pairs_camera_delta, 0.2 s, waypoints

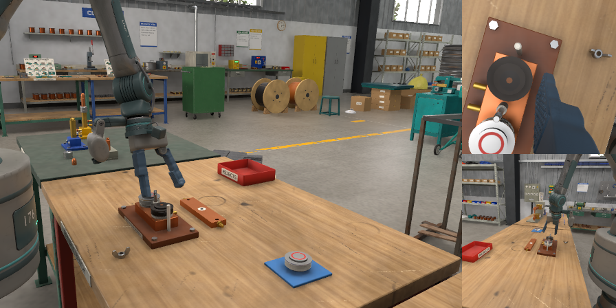R -196 89 931, 16 99 -5, -84 11 -54, 72. Base. Camera 432, 2 -97 -25

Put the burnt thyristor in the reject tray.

position x=+1 y=+22 z=+6 rotation rx=-0.1 ry=+0.0 rz=+0.1 | base forward=+0 left=+0 turn_left=+0.0
